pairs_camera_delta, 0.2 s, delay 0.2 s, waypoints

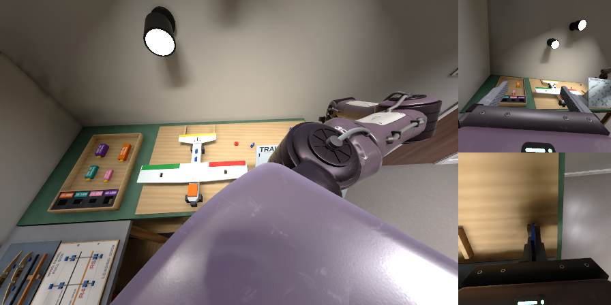R 462 -14 830, 0 57 82, 100 -5 3, 3. L -556 312 177, 14 -77 62, 99 5 -16, 110. Base. Head -53 55. Camera 727, 0 -57 -82

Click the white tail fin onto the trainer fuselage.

R: position x=-32 y=-21 z=-22 rotation rx=-0.1 ry=-0.4 rz=+0.0 grip=-3 | L: position x=+0 y=+0 z=+0 rotation rx=+0.1 ry=+0.0 rz=+0.0 | base forward=-1 left=-1 turn_left=+0.0
